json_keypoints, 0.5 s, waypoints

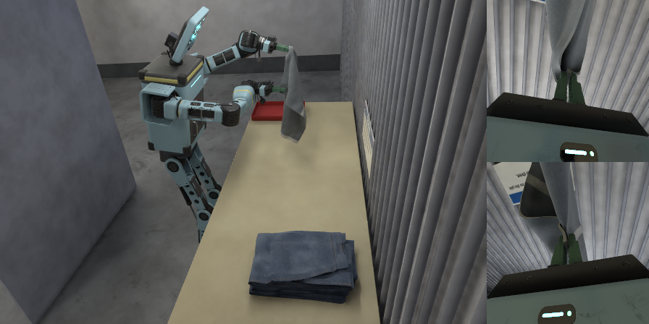R 566 55 407, 99 -15 1, 15 99 -3, 6. L 595 62 613, 97 -4 -26, 5 100 2, 5. Base. Camera 782 -1735 1127, -22 81 -54, 97 20 -10
{"right": {"points": [447.4, 73.3, 405.6, 564.1, 42.3, 407.5, 568.0, 68.0, 406.8]}, "left": {"points": [479.1, 67.2, 644.0, 595.5, 74.8, 613.2, 594.3, 49.4, 612.8]}, "base": [0.0, 0.0, 0.000]}

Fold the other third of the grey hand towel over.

{"right": {"points": [439.2, 20.0, 420.6, 557.6, -2.0, 425.1, 559.7, 19.3, 420.3]}, "left": {"points": [478.7, 67.0, 644.1, 595.2, 75.5, 613.5, 593.9, 48.4, 613.0]}, "base": [0.1, 0.1, 0.000]}
